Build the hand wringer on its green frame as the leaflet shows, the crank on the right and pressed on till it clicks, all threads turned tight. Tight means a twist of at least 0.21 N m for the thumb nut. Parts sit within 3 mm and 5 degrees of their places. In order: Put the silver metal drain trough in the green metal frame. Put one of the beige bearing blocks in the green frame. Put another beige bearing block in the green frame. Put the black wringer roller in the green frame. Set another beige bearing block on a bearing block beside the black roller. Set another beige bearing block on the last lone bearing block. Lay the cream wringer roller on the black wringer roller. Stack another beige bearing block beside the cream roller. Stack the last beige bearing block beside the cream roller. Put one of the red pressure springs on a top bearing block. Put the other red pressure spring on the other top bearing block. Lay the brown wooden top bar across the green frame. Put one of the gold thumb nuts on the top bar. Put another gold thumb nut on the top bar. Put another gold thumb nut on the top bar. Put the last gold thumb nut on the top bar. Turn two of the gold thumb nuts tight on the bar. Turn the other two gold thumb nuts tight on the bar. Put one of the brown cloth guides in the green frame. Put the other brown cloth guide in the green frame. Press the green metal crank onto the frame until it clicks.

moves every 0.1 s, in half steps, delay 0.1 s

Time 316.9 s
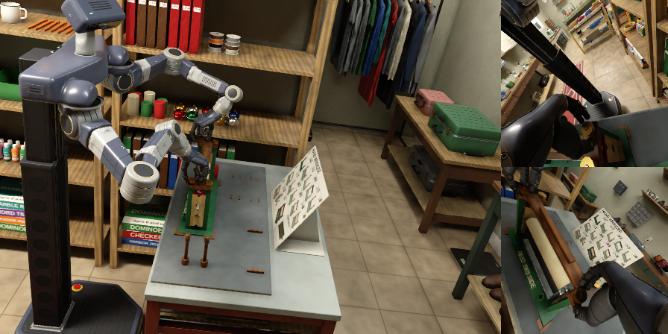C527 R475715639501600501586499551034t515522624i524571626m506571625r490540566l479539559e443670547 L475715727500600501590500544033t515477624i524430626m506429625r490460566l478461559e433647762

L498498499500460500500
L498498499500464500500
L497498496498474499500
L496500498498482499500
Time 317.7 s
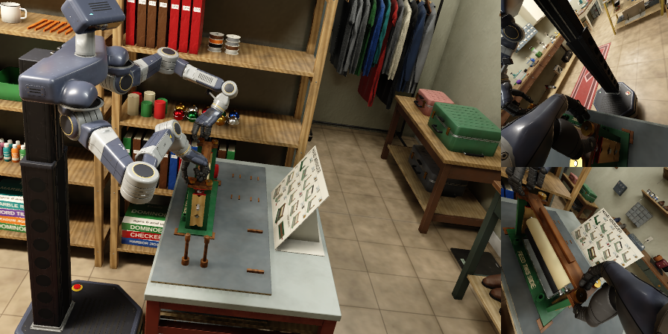C527 R475715639501600501586499551034t515522624i524571626m506571625r490540566l479539559e443670547 L475715727500600500572500569032t515477624i524430626m506430625r490460566l478461559e427648766

Li500506500m500510500
Lt500496500i500506500m500505500
Lt500495498i500503499
L496500498t502481494i499509497m500509496r500500498l501500498
Lt504468488i498514495m499515493r500500497
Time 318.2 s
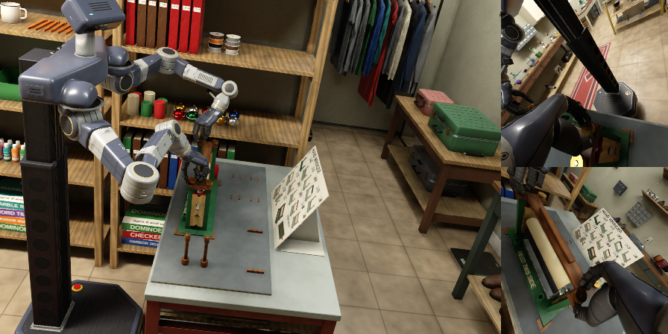C527 R475715639501600501586499550034t515522624i524571626m506571625r490540566l479539559e443670547 L475715727500600500572500569020t515472624i524437625m506437625r490460565l479461558e427648766

Lt504467486i498515494m499515492l501500497
L496498498501502498500t502475491i498511497m499511495r500500497
L496498498501520498500r500500497l500500498e519494489
L497498496500542500500l500500498
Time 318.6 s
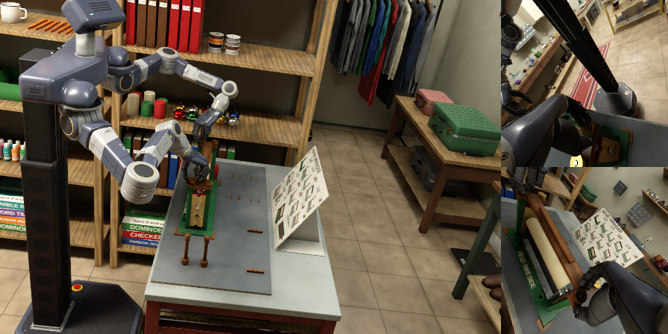C527 R475715639501600500586499551034t515522624i524571626m506571625r490540566l479539559e443670547 L475715727500600500576500565019t516471624i524436625m505437625r490460561l479460556e428647765

L497498496500556500500t502474490i498512496m501512495r500500497l500500498e543494472
L496498498500564500500t502472489i498514495l500499498
L496498500502558501500t501470488i498516494m500511495r500499497l500499498
L495498502502548501500l500499498e523490480
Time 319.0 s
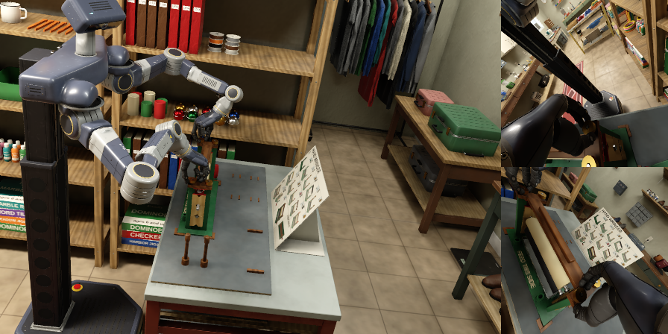C527 R476715639501600501586499550034t515522624i524571626m506571625r490540566l479539559e443670547 L475715726500600500597500526017t519470624i523435626m506440624r490460558l479460553e436646760

L496498504500542500500t497471488l500499498
L496498504500536500500t496471488m500508496r500499499
L496498504502522501500t495472488m500507496l500499499
hold
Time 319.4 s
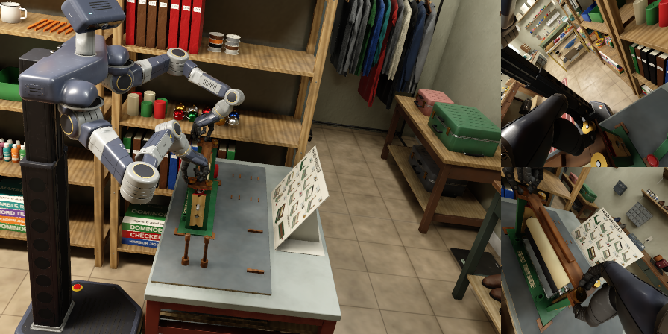C527 R476715639501600501586499550034t515522624i524571626m506571625r490540566l479539559e443670547 L475715726500600500600500501016t521469624i524435626m505441624r490459557l478458551e439645758

L496498504501502498500t493473489r499499499
hold
hold
Lt492474489r500499500
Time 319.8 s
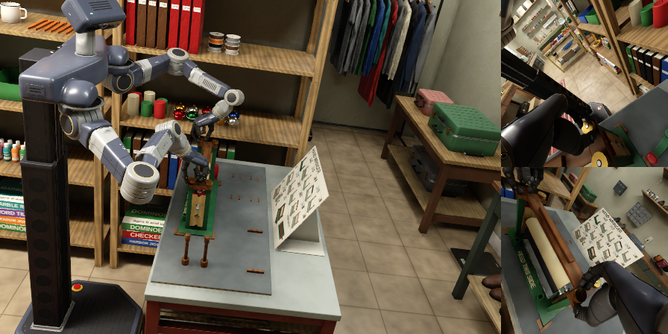C527 R476715639501600501586499551034t515522624i524571626m506571625r490540566l479539559e443670547 L475715726500600500600500500016t520469624i524435626m504441624r490457556l478458551e439645758

hold
Lt491474489
R496498503499502502500 Lt491475489m502507497
Lt490475489
Li497516494
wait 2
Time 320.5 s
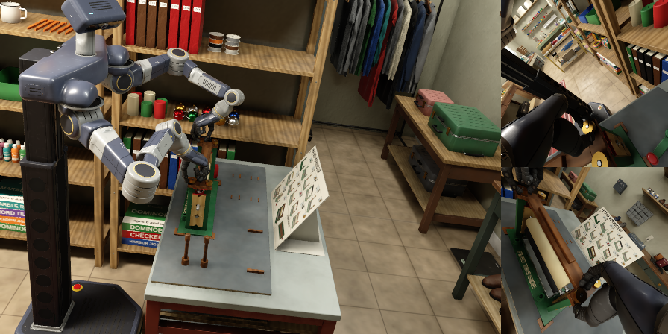C527 R475715639500600500587500550034t515522624i524571626m506571625r490540566l479539559e444670547 L475715726500600500600500501017t517470624i524435625m506440624r490457556l478458551e439645758

R497500501 L497498501500500500500
hold
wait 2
L498498499500500500500
hold
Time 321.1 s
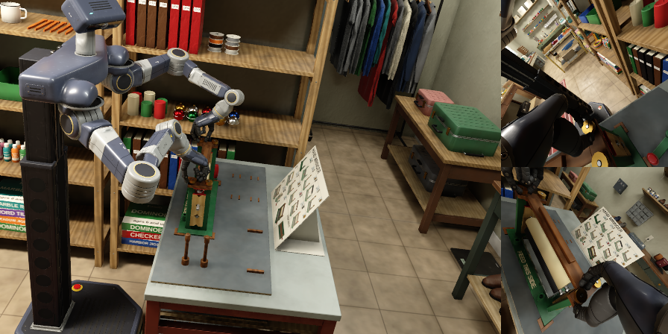C527 R475715639500600500587500550034t515522624i524571626m506571625r490540566l479539559e444670548 L475715726500600500600500501017t517470624i524435625m506440624r490457556l478458551e439645758

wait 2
Lt495480493i498513496m500505498
Lt497493498i499505499m500502499
Lt500501500i500499500m500499500
Lt500502500i500498500m500498500
Lt499503500i500497500m500496500
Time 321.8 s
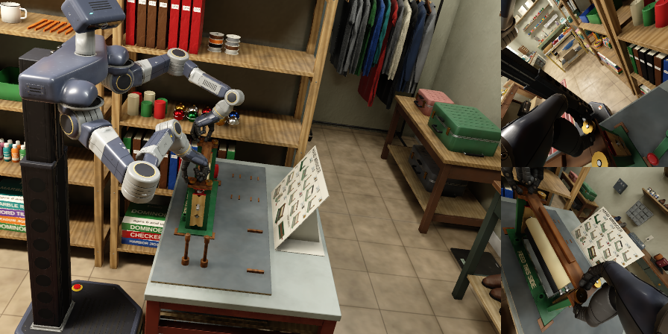C527 R475715639500600500587500550034t515522624i524571626m506571625r490540566l479539559e444670547 L476715726500600500600500501021t517472624i525432626m505439624r490457556l478458551e439645758

Lt499504500i499496500m500496500
Lt499506500i499495499m501491500r500501502l501502502
Li499498500m501491501r500502506l500501503
Lt499503500m501494501r500501504l501502505
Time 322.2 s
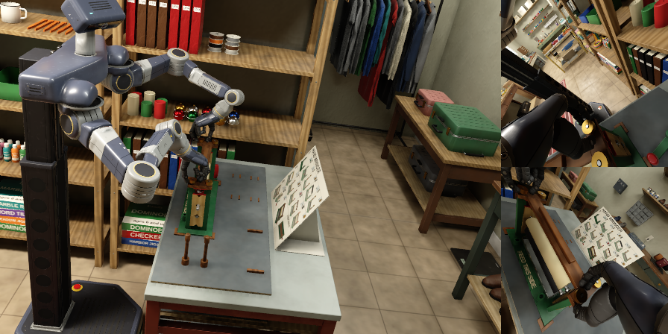C527 R475715640500600500587500550034t515522624i524571626m506571625r490540566l479539559e444670547 L476715726500600500600500501033t516477624i524428625m506430625r490459559l478459553e439645758

Lr500501503l500501503
R496496498 L496496498m500501500r500500502l501502503
R496486500 L495484502500502500500m500501500l501501503e502482496
R496472500 L496470504r500500502e502458492
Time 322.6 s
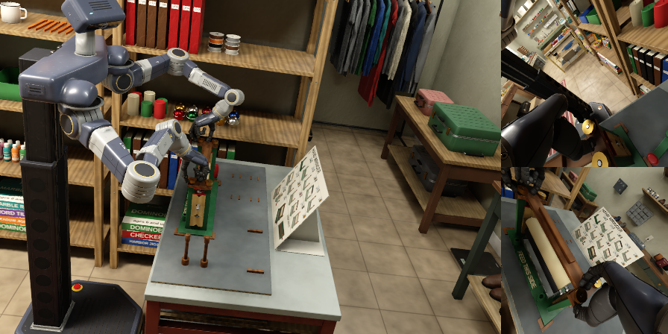C527 R475713639500600500587500550034t515522624i524571626m506571625r490540566l479539559e444669548 L475713726500600500600500500034t516478624i524428626m506429625r490459562l479461557e439643758

R496462500 L497460501r500500502l500500502
R497458501 L496458498r500500502
R497464501 L498464499r500500502
R498474499 L498474499
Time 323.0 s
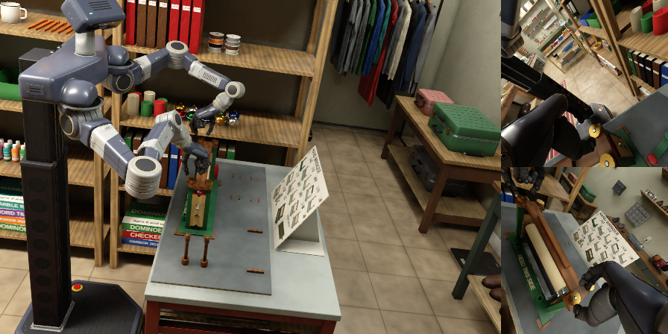C527 R475705640500600500587500550034t515522624i524571626m506571625r490540566l479539559e446665548 L475705727500600500600500500034t516478624i524428626m506429625r490459565l479461559e438637757

R498486499 L498486499
hold
R498498499
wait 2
L498502499501492498500t499501501i500501500
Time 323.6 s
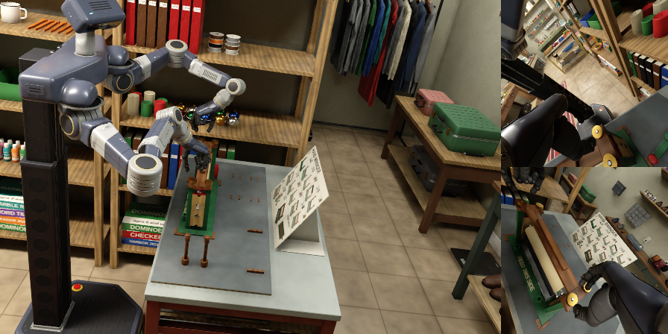C527 R475703640500600500587500550034t515522624i524571626m506571625r490540566l479539559e446664548 L475703727500600500600500500034t516478624i524428626m506429625r490459566l479461559e437637757

L498508499501482498500t500496500i500503500m500502500e499502502
L496514500500472500500t500499500i500501500m500501500e498506504
L497516501500466500500t500499500
L497514501500468500500m500499500
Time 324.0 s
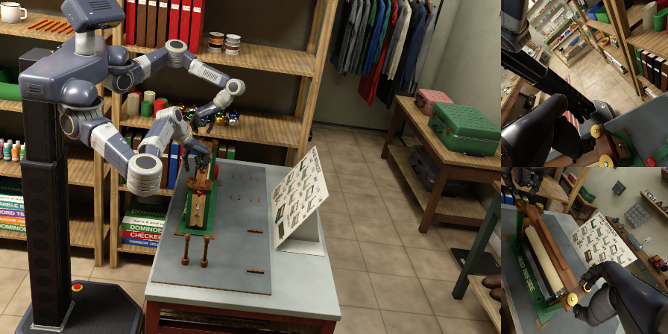C527 R475704640500600500587500550034t515522624i524571626m506571625r490540566l479539559e446664548 L475706727500600500599500516031t515477624i524430626m506430625r490459566l479461559e436638759

L498510499500474500500
L496510498500478500500
L496510498501478498500
L498510499501478498500e492506507
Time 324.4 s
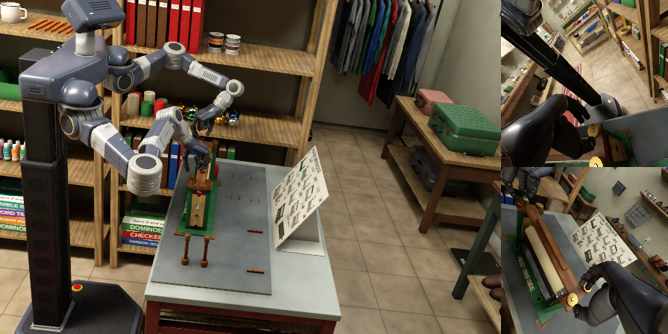C527 R475703640500600500587500550034t515522624i524571626m506571625r490540566l479539559e446664548 L475709727500600501593500536033t515477624i524430626m506429625r490459566l479461559e434641761

L498510499500478500500e493504505
L498510499500478500500e493504505
L497510501500478500500
L496512500500474500500
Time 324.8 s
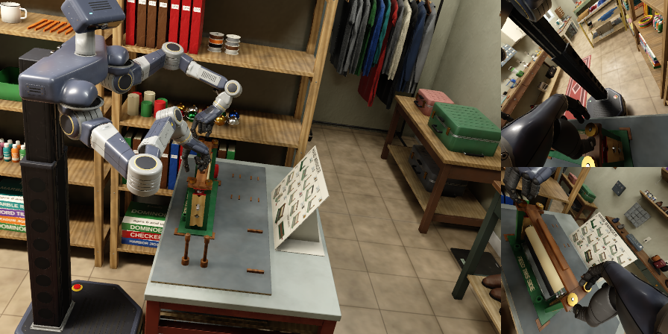C527 R475703640500600500587500550034t515522624i524571626m506571625r490540566l479539559e446664548 L475712727500600501585500553033t515477624i524430626m506429625r490459566l479461559e432642763

L498514499498470499500
L498510499498474499500
L496506498500482500500
L496502498
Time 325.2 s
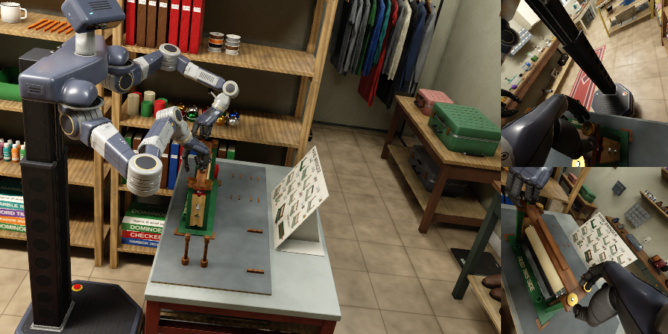C527 R475703640500600500587500550034t515522624i524571626m506571625r490540566l479539559e446664548 L475714727500600500573500568033t515477624i524430626m506429625r490459566l479461559e428644765

L498500499
hold
Lt500491500i500506500m500508500
Lt500490500m500510500
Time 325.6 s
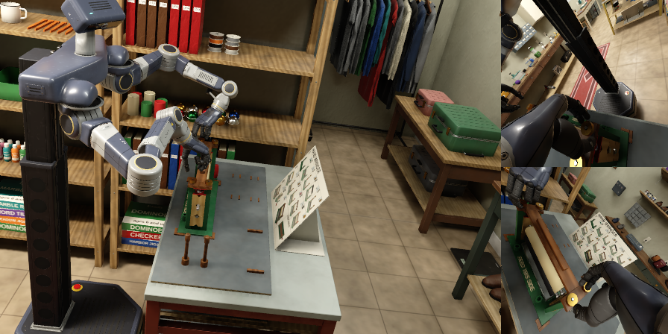C527 R475704640500600500587500550034t515522624i524571626m506571625r490540566l479539559e446664548 L475715727500600500573500569025t515473625i524432626m506433625r490459566l479461559e428644765

Lt500495500i500506500m500505500
Li500504500
Lt501486496i499507498m499507497r500500499l500499499
Lt503473490i498512496m499514494r500500497l501499498
Lt503472489i498513495m499514494l501499497
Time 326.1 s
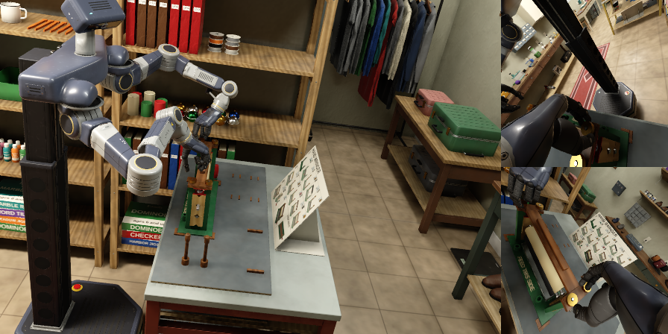C527 R475704640500600500587500550034t515522624i524571626m506571625r490540566l479539559e446664548 L475715727500600500573500569019t515470624i524437625m506435625r490459564l479461558e428644765

Lt502474491i498512496r500500497
L497498496501510498500t502475491m500514494r500500497l500500498e510494494
L497498496501532498500l500500498
L496498498500552500500t501476491i498511496m500513495r500500497l500500498e537496476
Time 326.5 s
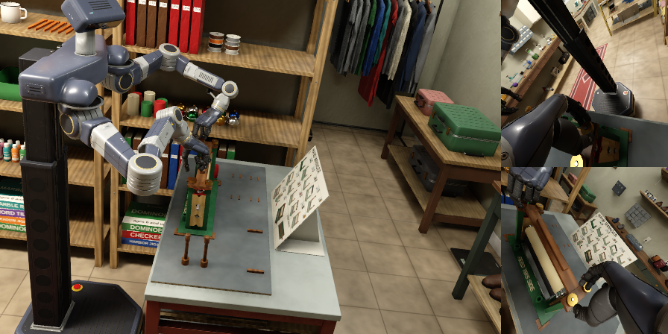C527 R475703640500600500587500550034t515522624i524571626m506571625r490540566l479539559e446664548 L475715727501600500580499560018t517470624i523437625m506436625r490459561l479460555e430644764

L498498499502564501500t500474490i498512496l500499498
L498498499502562501500t497471488i498514495r500499497l500499498e537494471
L496498500500552500500t495470487i498516494m500513494l500499498
L496498503500544500500t491471488i499517494m500512495r500499498l500499498
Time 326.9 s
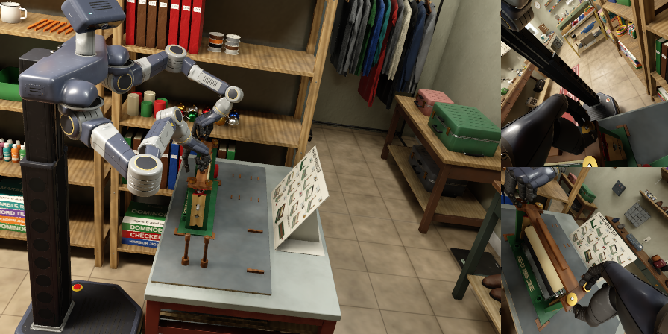C527 R475704639500600500587500550034t515522624i524571626m506571625r490540566l479539559e446664548 L475715727500600500598499520016t525469624i523435625m506439625r490459558l478459552e437643759

L496498503502538501500t489471488m500511495e521490481
L496498503502528501500
L497498501500514500500t487473488i498513495r499499499
Lt485475489i497511496m501511495
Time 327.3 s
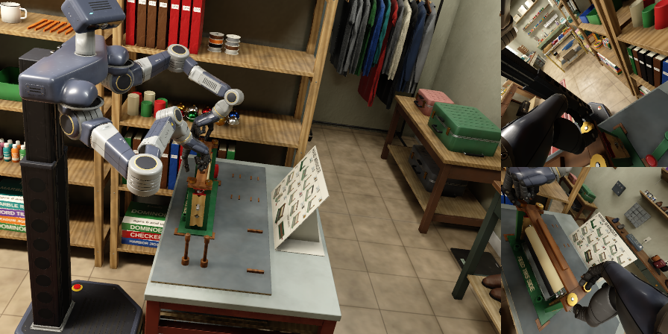C527 R475704640500600500587500550034t515522624i524571626m506571625r490540566l479539559e446664548 L475715727500600500600500500014t525468624i525438625m505439625r490458557l478458551e439641757

Lt484476490m501510496
Lt483477490i498510497
Lt494488497i499505499m501506498
Lt502499500i501500500m500501500
Lt502500500i500499500m500499500
Lt501501499i500498499m500497499
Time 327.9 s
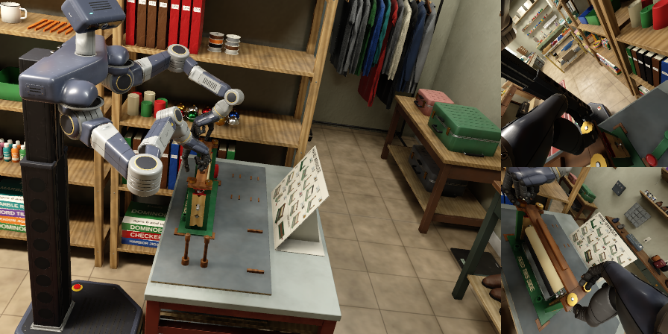C527 R475704640500600500587500550034t515522624i524571626m506571625r490540566l479539559e446664548 L475715727500600500600500500018t525470624i525437625m505438625r490458556l478458551e439641757

Lt499502499i500497499m500496499
Lt497506500i500493500m500493500r500501502l500501501
Lt493507500m501493500r501503503l500501504
Lt492505501i499496501m501495501r500501506l500501503
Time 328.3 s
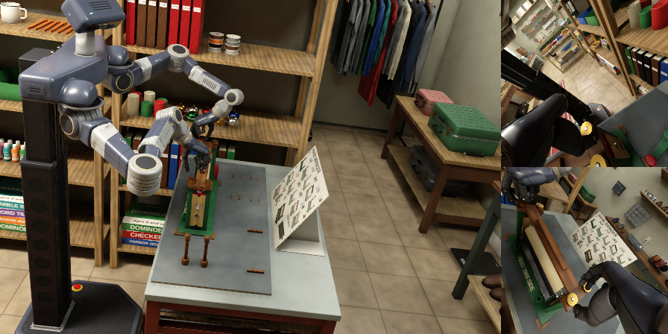C527 R475704640500600500587500550034t515522624i524571626m506571625r490540566l479539559e446664548 L475715727500600501600500500030t522476624i525430625m505430625r490459558l478459553e439641757

Lr500501504l501501505
Lt496500500m501500500l501501504
L498492499r500500502l501501504
L498478499r500500502
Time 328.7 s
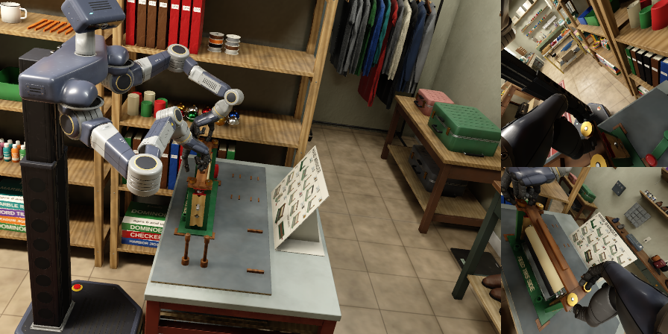C527 R475704640500600500587500550034t515522624i524571626m506571625r490540566l479539559e446664548 L475714727500600501600500500034t516478624i524429626m506428625r490460562l479461557e439641757

L496466498r500500502
L496458498r500500502l500500501
L498458499r500500502
L498468499e500482496
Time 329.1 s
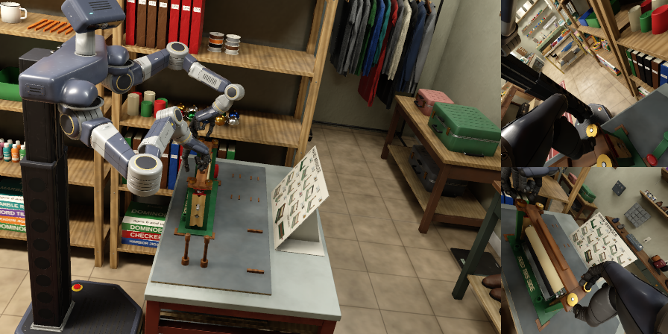C527 R475703640500600500587500550034t515522624i524571626m506571625r490540566l479539559e446664548 L475706727500600501600500499033t515477624i524429626m506429625r490460565l479461559e438637757

L496482498e500484496
L498492499
hold
hold
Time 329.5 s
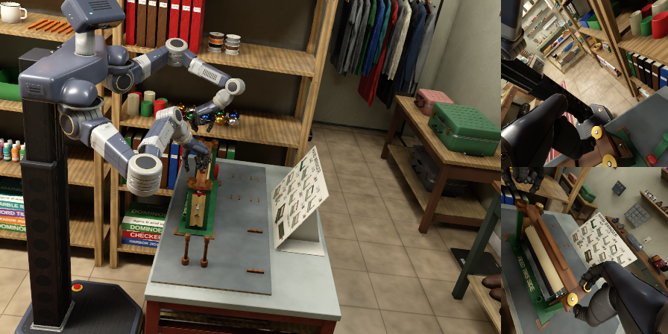C527 R475704640500600500587500550034t515522624i524571626m506571625r490540566l479539559e446664548 L475703727500600500600500500033t515477624i524429626m506429625r490460566l479461560e438635757

hold
Rt500499500i500502500m500499500
Rt499492502i498510502m499492496 L496498498
Rt500480502i496523501m499476477
Rt500471499i494528498m499475462
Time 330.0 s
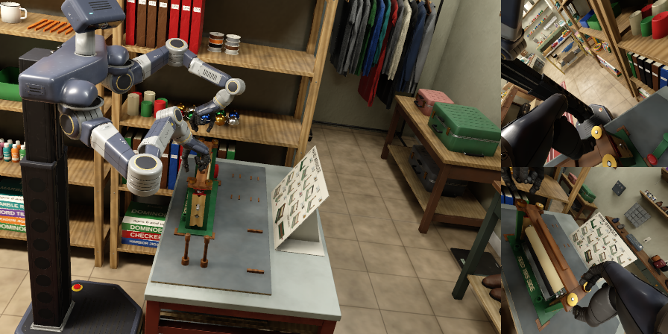C527 R475704640500600500587500550043t515513626i522582628m504560618r490540566l479539559e446664548 L475703727500600500600500500033t515477624i524429626m506429625r490460566l479461560e437635757

Rt500474497i494523496m502484461
Rt500484497i495513497m501495476
Rm500498490
Rm500499494
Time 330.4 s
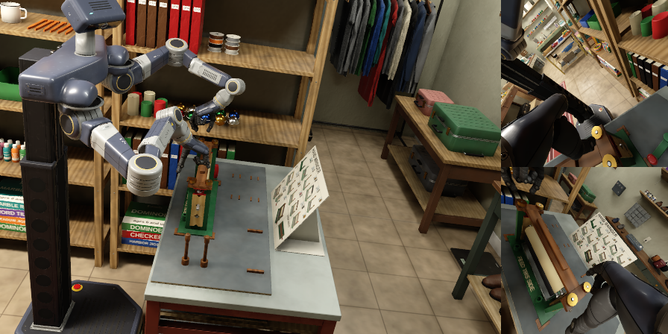C527 R475704640500600500587500550072t515488623i515606624m506543578r490540566l479539559e446664548 L475703727500600501600500500033t515477624i524429626m506429625r490460566l479461560e437635757

hold
R498502495499500497500t500505501i499490502
R504510479492496494500t500511502i500488502
R511520461485492490500t500514501i500485501e483488480
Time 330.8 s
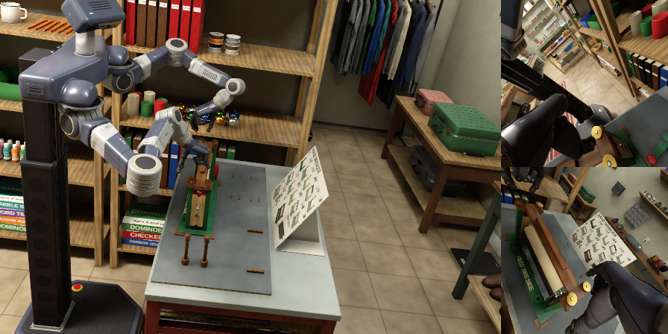C527 R476705638502600497586500551062t515493624i515597625m506543575r490540566l479539559e445664547 L475703727500600500600500500033t515477624i524429626m506429625r490460566l479461560e437635757

R522530439476488486500t500512500i500488500e475484470
R525542423470484480500t500510500i500489500e465486462
R530550410466482474500t500511500i500489500e454490457
R532552400463480470500t500512500i500489500e445494454
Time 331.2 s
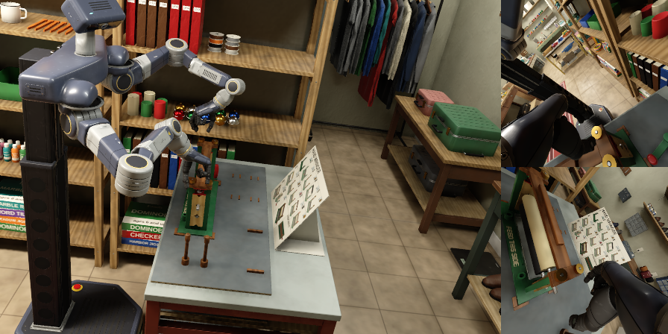C527 R484715618522594474578499562037t515510625i515580626m506543575r490540566l479539559e437661539 L475703727500600500600500500033t515477624i524429626m506429625r490460566l479461560e437635757

R531554399462478470500t500510500i500489500e441500457
R529554403464480469500t500509500i500495500e439506461
R526550412472482470500t500498500m500501499e437514466
R522540426477484475500t501508499i501488498m500501498r500500499l500500499e442516473
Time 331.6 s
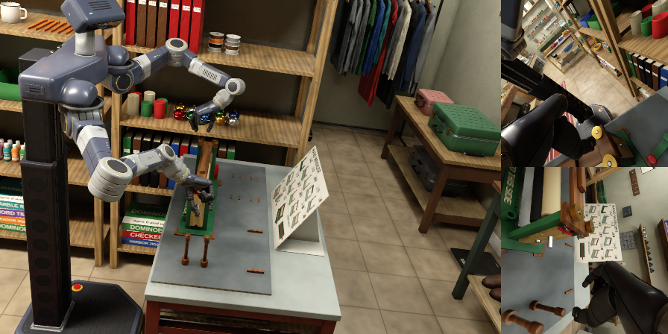C527 R491726596546578457568500573027t515517625i515573626m506543574r490540566l479539559e423662530 L475703727500600500600500500033t515477624i524429626m506429625r490460566l479461560e437635757

R515528447482488482500t500503500i500498500m500501500r500501500l500499500e461514485
R510520467488494487500t500505500m500500501r500501500l500500501e476512490 L497500501
R504508484495498493500r500500501l500500501e488508496
R500500496e496502498
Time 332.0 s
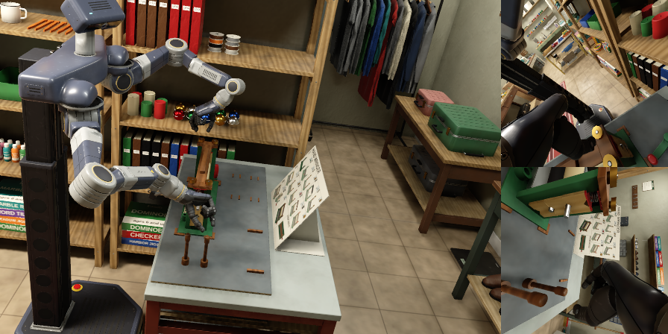C527 R494729590554570454565500576020t515522625i515571626m506544574r490541566l479539560e417665527 L475703727500600501600500500033t515477624i524429626m506429625r490460566l479461560e437635757

Re502502501
hold
hold
hold
hold
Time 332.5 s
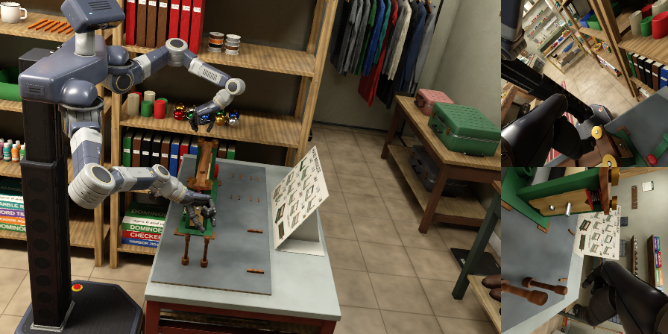C527 R494729590554570454565500576020t515522625i515571626m506544575r490540567l479539560e417665527 L475703727500600501600500500033t515477624i524429626m506429625r490460566l479461560e437635757

R502516501
R504532500500498500500
R503540499
R498544499
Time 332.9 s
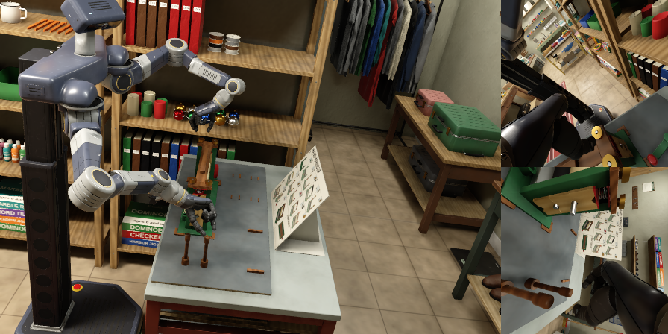C527 R495735590554571455564500577020t515522625i515571626m506544575r490540567l479539560e416670528 L475703727500600501600500500033t515477624i524429626m506429625r490460566l479461560e437635757

R497538501
R497528501t500505500i500495500
R498516499t500506500i500494500
R498504499t500506500i500494500
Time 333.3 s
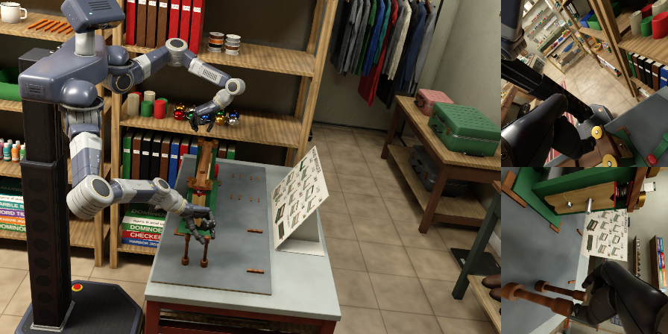C527 R495742590554570455564500577014t515527625i515567626m506544575r490540567l479539560e415676529 L475703727500600501600500500033t515477624i524429626m506429625r490460566l479461560e437635757

Rt500505500i500494500
Rt500505500i500494500
Rt500505500i500494500
Rt500505500i501493500
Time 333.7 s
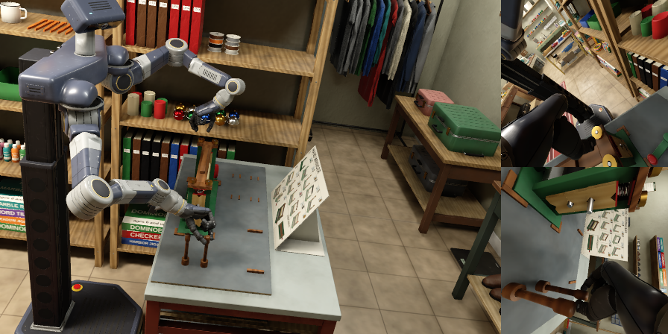C527 R494742590554571455564500577006t515531625i515562626m506544575r490540567l479539560e415676529 L475703727500600501600500500033t515477624i524429626m506429625r490460566l479461560e437635757

Rt500504499i501495499r500500499
Rt501511496i502488495m500500497r500500497l500500498
Rt502519493i503482492l501500497
R498496499t502521492i503481492m500500497r500500497
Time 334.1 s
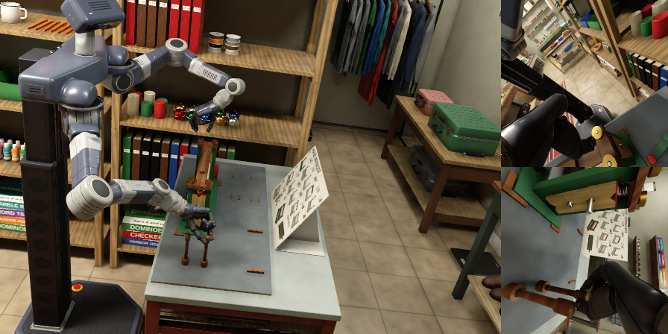C527 R494742590554571455564500577003t516533624i516558625m506544572r490540564l479539558e415675529 L475703727500600501600500500033t515477624i524429626m506429625r490460566l479461560e437635757

R498478499m500500497r500500497l501501497
R497458501i503482493m500500497r500500497
R493446505m500500497r500500497l500500498e513452488
R486444511500498500500m500500497r500500497l500500498
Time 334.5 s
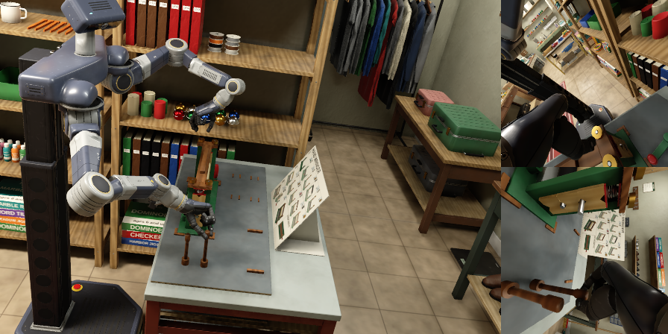C527 R494734590555570455564500577002t516534624i517559625m506544569r490540561l479540555e416669528 L475703727500600501600500500033t515477624i524429626m506429625r490460566l479461560e437635757

R470458525500492500500
R451476540500486500500m500500497r500501497l500501498
R430488554500482500500
R417496568500478500500i502481492m500500497l500501498
